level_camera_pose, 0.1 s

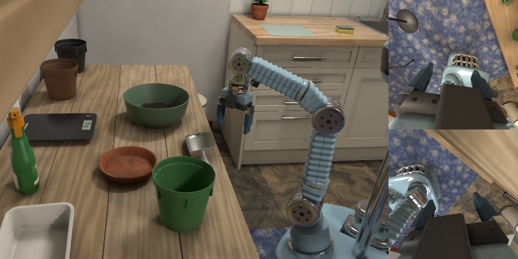R 164 576 1119, 0 100 0, -80 0 60, 94. L 540 575 493, 0 100 0, -80 0 60, 94. Camera 1420, 3 47 88, 100 -5 0
R541644530500600500420500560094 L635644373500600500420500560094

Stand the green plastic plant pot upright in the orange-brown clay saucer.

R541638530500600500420500560094 L635638374500600500420500560094
